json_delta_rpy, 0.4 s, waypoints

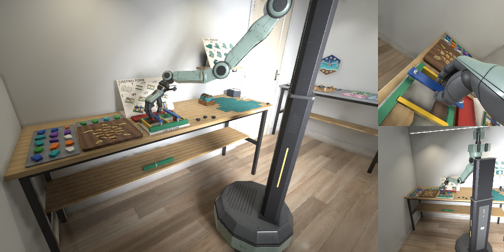R 686 290 89, 0 1 -100, 46 89 1, 22, tips 20 33 149, 31 74 150, 8 74 150, -14 51 67. Base. Camera -40 1166 488, 43 -81 -39, -88 -47 1

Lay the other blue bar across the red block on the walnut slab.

{"arm": {"position": {"x": -0.7, "y": -1.2, "z": 6.7}, "rotation": {"roll": 0.8, "pitch": -0.4, "yaw": 0.0}, "grip": 0.38, "thumb": {"thumb_x": -0.1, "thumb_y": -10.7, "thumb_z": -0.3}, "index": {"index_x": 0.0, "index_y": 13.0, "index_z": 0.0}, "middle": {"middle_x": 0.0, "middle_y": 13.1, "middle_z": -0.5}, "ring": {"ring_x": 0.0, "ring_y": -1.1, "ring_z": 6.7}}}
